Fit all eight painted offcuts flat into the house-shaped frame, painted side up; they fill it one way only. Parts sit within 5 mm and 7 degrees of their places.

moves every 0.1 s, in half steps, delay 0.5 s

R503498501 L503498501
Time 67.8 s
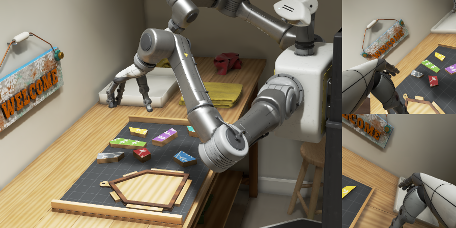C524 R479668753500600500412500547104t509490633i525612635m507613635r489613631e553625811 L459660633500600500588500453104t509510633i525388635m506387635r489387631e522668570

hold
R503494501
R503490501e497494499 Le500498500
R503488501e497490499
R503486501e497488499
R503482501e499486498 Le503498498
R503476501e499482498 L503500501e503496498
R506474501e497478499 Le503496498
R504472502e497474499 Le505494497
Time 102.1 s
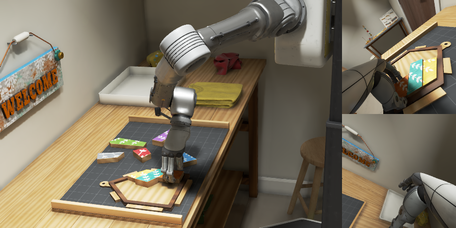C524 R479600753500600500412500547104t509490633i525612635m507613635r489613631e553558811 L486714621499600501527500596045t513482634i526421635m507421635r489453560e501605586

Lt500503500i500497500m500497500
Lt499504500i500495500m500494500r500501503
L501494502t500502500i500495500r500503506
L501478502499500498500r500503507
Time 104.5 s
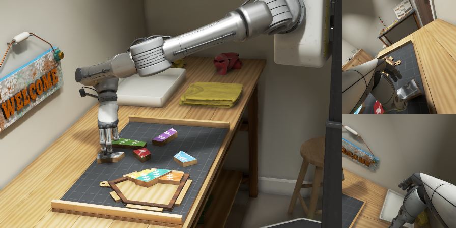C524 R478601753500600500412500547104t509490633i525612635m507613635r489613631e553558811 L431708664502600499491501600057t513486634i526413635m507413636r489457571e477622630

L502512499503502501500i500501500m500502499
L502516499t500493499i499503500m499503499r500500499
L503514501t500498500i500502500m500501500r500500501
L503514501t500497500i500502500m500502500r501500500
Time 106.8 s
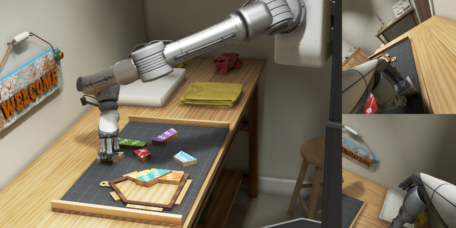C524 R479600753500600500412500547104t509490633i525612635m507613635r489613631e553558811 L431717664500600501491499600038t514479634i526424636m507424635r489457571e478626632

L518436487500470500500t501489498r500499497
L530454472500450500500t501489498r500499497
L538476460500436500500t501489498r500499497
L544492454499428498500t501489498r500499497e509498473
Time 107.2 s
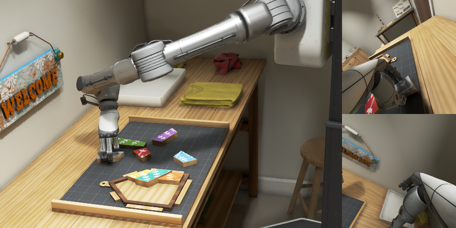C524 R478601753500600500412500547104t509490633i525612635m507613635r489613631e553558811 L431715664500600500491500600036t514476634i526424636m507424635r489457568e478625631

L548498452501424497500t501489498e512496467
L548498452502422499500t501489498r500499499
L549498450500422500500t501489498r500498499
L551498449499424498500t501489498
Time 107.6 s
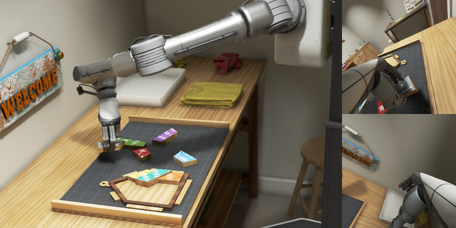C524 R479600753500600500412500547104t509490633i525612635m507613635r489613631e553558811 L434704661499600500471500596036t514476634i526424636m507424635r489456564e478621626

L551498449501424497500t501489498
L548500449502424499500t501489498
L548500449500424500500t501489498
L549498450500424500500t501489498
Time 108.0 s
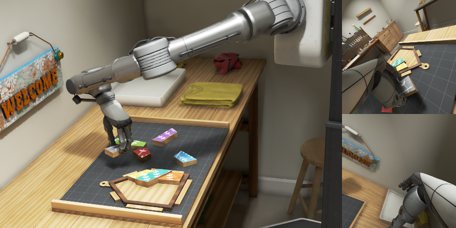C524 R478600753500600500412500547104t509490633i525612635m507613635r489613631e553558811 L443703651499600500426500567036t514476634i526424636m507424635r489455561e481620617

L549498450502422499500t501489498
L549498450502422499500
L549500450502424499500
L549498450503424501500
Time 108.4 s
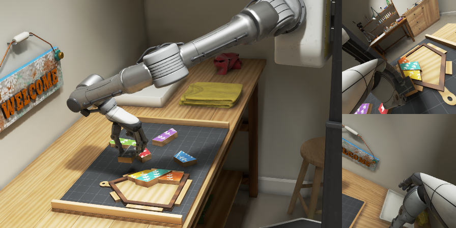C524 R479600753500600500412500547104t509490633i525612635m507613635r489613631e553558811 L451703642500600499403500525036t514476634i526424636m507424635r489453560e489621603

L548498449501424502500
L548498452500426500500
L546500453500428500500
L544504454501438502500
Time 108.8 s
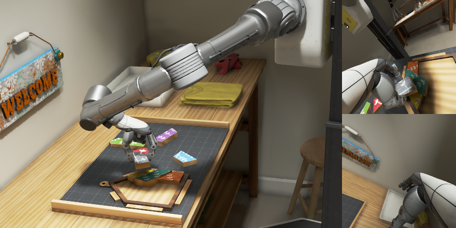C524 R479600753500600500412500547104t509490633i525612635m507613635r489613631e553558811 L462703630500600499407500463036t514476634i526425636m507424635r489453560e502616586

L544510456501452502500
L532520468500470500500
L517526482500486500500
L508520495
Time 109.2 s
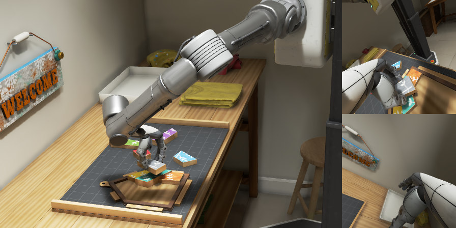C524 R479600753500600500412500547104t509490633i525612635m507613635r489613631e553558811 L472703620501600499439500420036t514476634i526425636m507424635r489453560e516604574

hold
L503498501
hold
hold
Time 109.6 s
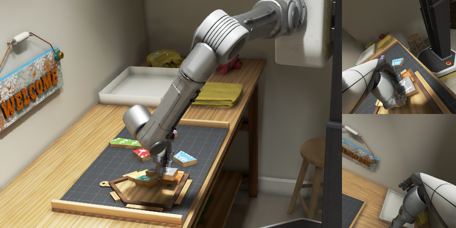C524 R479600753500600500412500547104t509490633i525612635m507613635r489613631e553558811 L480706611501600500471500404036t514476634i526425636m507424635r489453560e524593570

hold
L501500502
L499504503499498503500
L501508502
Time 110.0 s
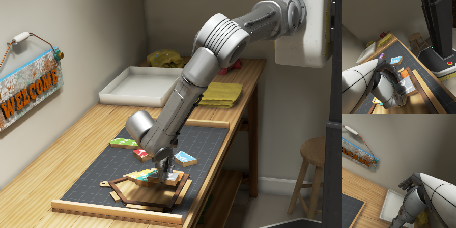C524 R478601753500600500412500547104t509490633i525612635m507613635r489613631e553558811 L480709611501600500473500404036t514476634i526425636m507424635r489453560e524595569

L504512502
L504512502
L503510501
hold
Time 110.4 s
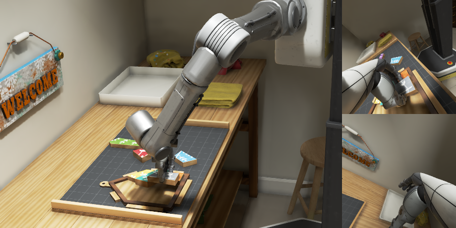C524 R479600753500600500412500547104t509490633i525612635m507613635r489613631e553558811 L480709611501600500473500404036t514476634i526425636m507424635r489453560e524596569

L502500503
L503498505
L505498504
hold
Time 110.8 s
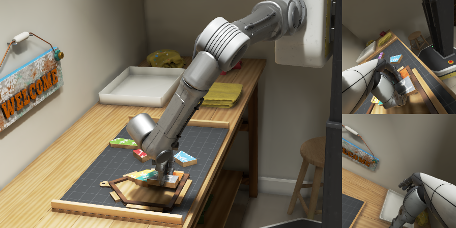C524 R479600753500600500412500547104t509490633i525612635m507613635r489613631e553558811 L480711611500600500474500404036t514476634i526425636m507424635r489453560e524598569

hold
hold
L503498501t501494499i499503499m500503499
L503500501t500499500i500501500m500501500
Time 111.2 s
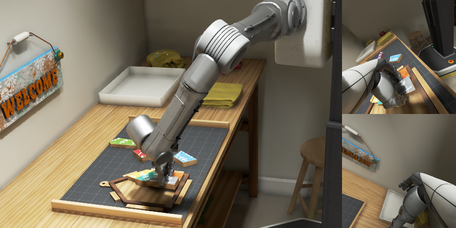C524 R479600753500600500412500547104t509490633i525612635m507613635r489613631e553558811 L480712611500600500474500404036t514476634i526425636m507424635r489453560e524599569

Lt500501500i500499500m500499500
Lm500499500
Lt500501500i500499500m500499500
Li500499500m500499500
Lt499504500i500495500m500495500
L504492502t499507500i500491500m500491500r500502505
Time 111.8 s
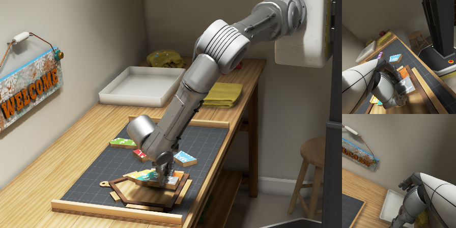C524 R479600753500600500412500547104t509490633i525612635m507613635r489613631e553558811 L480713612500600500474500404037t514477634i526424636m507424635r489453560e524599569

L505478504502500499500i500491500
L506466510502502499500r500501506
L514466534500512500500r500501506
L525474562500526500500i499500500r500501505
